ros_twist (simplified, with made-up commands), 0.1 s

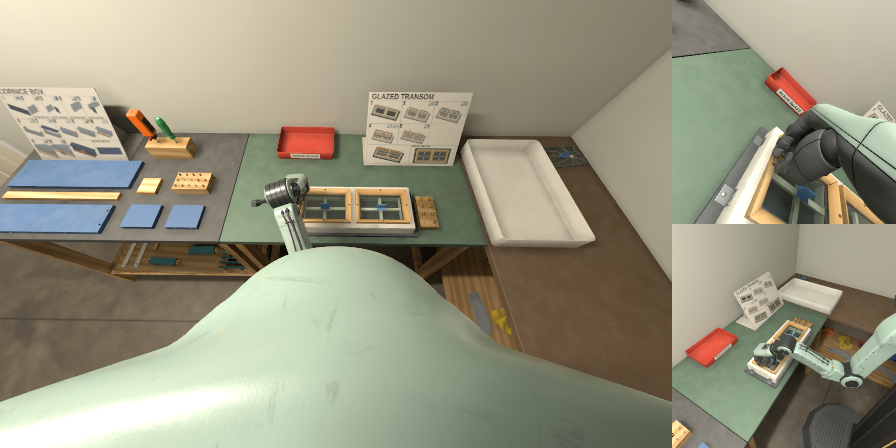R 578 143 101, 5 -10 -99, 100 0 5, 0, tips 19 47 148, 32 66 150, 8 65 149, -13 51 68. Base. Head 0 62. Camera 94 0 814, 47 0 -88, 0 -100 0

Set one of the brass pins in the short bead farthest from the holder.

twist: {linear: {x: 0.000, y: 0.000, z: 0.000}, angular: {x: 0.00, y: 0.00, z: 0.00}}
gripper: {position: 0.000}
thumb: {thumb_x: 0.000, thumb_y: -0.030, thumb_z: 0.010}
index: {index_x: 0.004, index_y: 0.031, index_z: 0.001}
middle: {middle_x: 0.001, middle_y: 0.021, middle_z: 0.000}
ring: {ring_x: 0.000, ring_y: -0.012, ring_z: 0.015}
cmd_vel: {linear: {x: 0.000, y: 0.000}, angular: {z: 0.00}}
head: {pan: 0.00, tilt: 0.00}
